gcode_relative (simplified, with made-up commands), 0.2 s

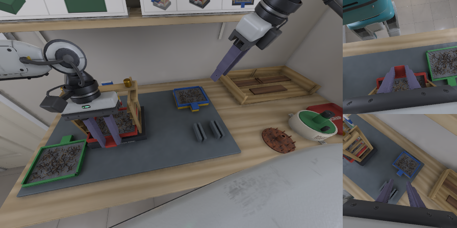R 422 -299 248, 32 12 -94, 36 -93 0, 46. L 381 107 100, -24 3 -97, 14 99 0, 35. Base. Camera 143 -26 452, 61 -22 -76, -33 -94 0

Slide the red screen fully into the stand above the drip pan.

T2 G91 G1 X17.2 Y-2.4 Z-0.5 A0.0 B0.0 C0.0 S25.2
